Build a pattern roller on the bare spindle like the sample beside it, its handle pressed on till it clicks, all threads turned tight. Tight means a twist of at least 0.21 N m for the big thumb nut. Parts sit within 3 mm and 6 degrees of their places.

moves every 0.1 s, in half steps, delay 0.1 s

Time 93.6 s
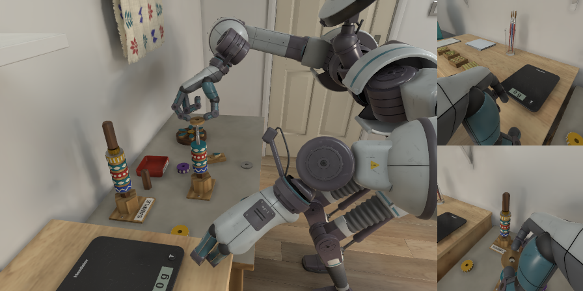C530 R483588432501589455400500497022t524528634i525586635m509555579e513545574 L497607337464587535569500572036t523481641i523403643m508446593e644542303

R502538499
R502540499
R500540500e497524504
R500542500e498520505
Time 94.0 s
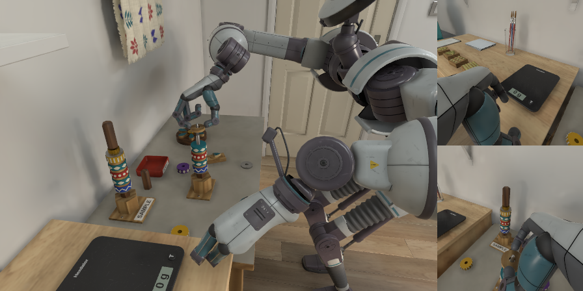C530 R483596432501589454400500497022t524528634i525586635m509555579e513550574 L497607337464587535569500572036t523481641i523403643m508446593e644542303

R500544500498500501500e498524501
R500546500e498526501
R501542502
R500524500500500500500
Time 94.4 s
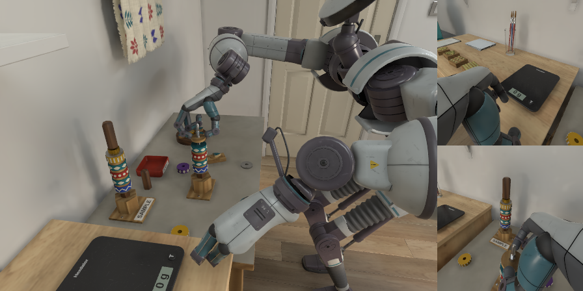C530 R483605432501589454400500497022t524528634i525586635m509555579e512555574 L497607337464587535569500572036t523481641i523403643m508446593e644542303

R500514500
Rt499506498
R500504500
hold
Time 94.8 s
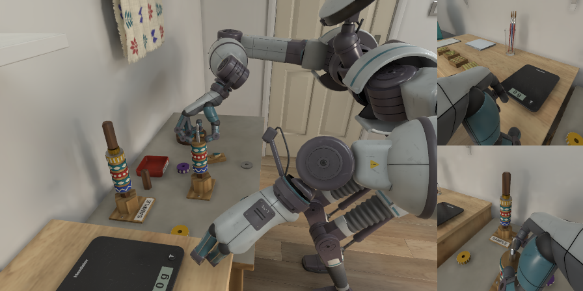C530 R483606432501589454400500497022t524528634i525586635m509555579e512556574 L497607337464587535569500572036t523481641i523403643m508446593e644542303

hold
Rt500503499i501496499
R500502500t501500500i500499500
Rt500499500i500501500
R499500503
R500494513t500498500i500502500
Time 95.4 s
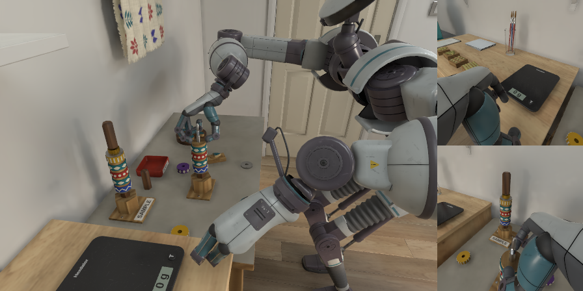C530 R483607432501589454400500497023t525528634i525586635m509555579e512556575 L497607337464587535569500572036t523481641i523403643m508446593e644542303

R500482524t500498500i500502500
R499458536500498500500t499495501i499506500m500499503e521472534
R499434536t497493507i498508506m500500507e523456535
R498414505500496500500i498507507m500500507e511444510
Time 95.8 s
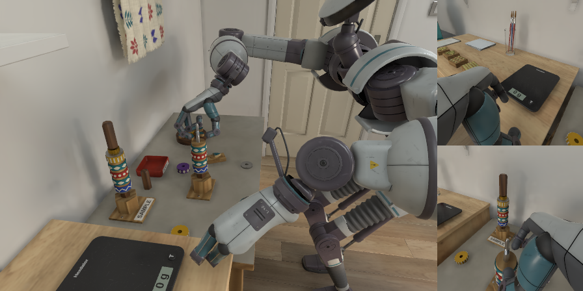C530 R483601437501589454400500496028t524524635i525591635m509555581e516551581 L497607337464587535569500572036t523481641i523403643m508446593e644542303

R500410467500494500500t498497504i499505506m500500508e494448474
R492420431497496499500t499499502m500500507e478452440
R481440414496502500500m500499506
R469478406489510501500
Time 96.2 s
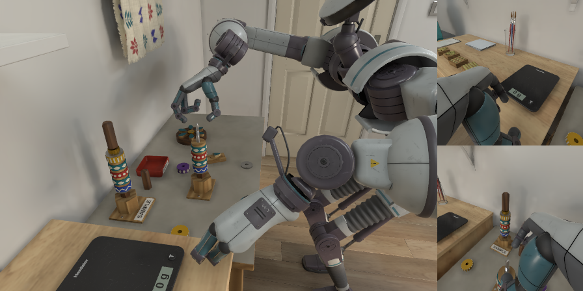C530 R482585430503588453400500494036t521519641i523597643m509555591e513542571 L497607337464587535569500572036t523481641i523403643m508446593e644542303

R461512408485516501500t501500500e461522412
R457546414483518501500i499500500e465542417
R462564419485520501500e468552418
R472580427487518502500e472564422
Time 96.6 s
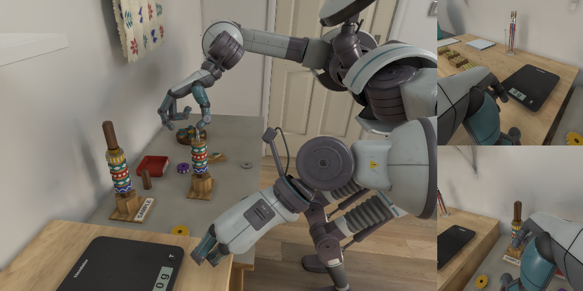C530 R474588412498584445400500504036t522519641i523598643m509554593e506549554 L497607337465587535569500572036t523481641i523403643m508446593e644542303

R484592434490514502500e478564431
R493600443495512503500e483570435
R498604450496510502500e487568440
R502606453498510501500e491570443
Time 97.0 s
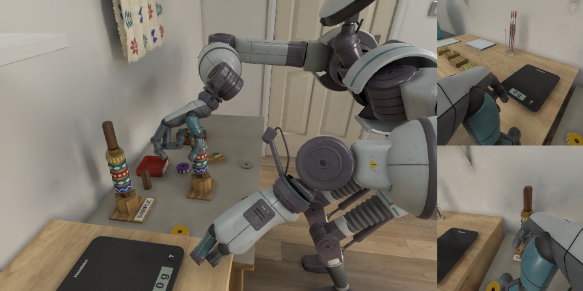C530 R471605398492581442401500513036t522519641i523598643m509554593e502562541 L497607337465587535569500572036t523481641i523403643m508446593e644542303

R502604453498508501500e494566441
R504606452498508501500e497568442
R503606454498508501500e500568445
R503600463498506501500e504564452
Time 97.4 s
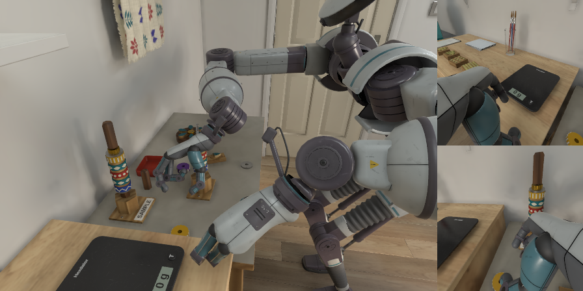C530 R471626389489580441402500519036t522519641i523598643m509554593e501575529 L497607337465587535569500572036t523481641i523403643m508446593e644542303

R501592473498504501500e506560466
R500572487e506546480
R500548496
R500522500
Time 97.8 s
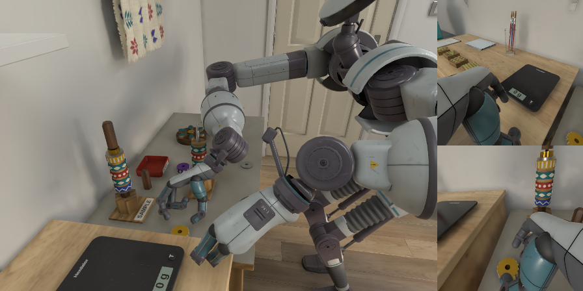C530 R471642384488580441402500521036t522519641i523598643m509554593e502584525 L497607337465587535569500572036t523481641i523403643m508446593e644542303

R501508502500502500500
hold
hold
hold
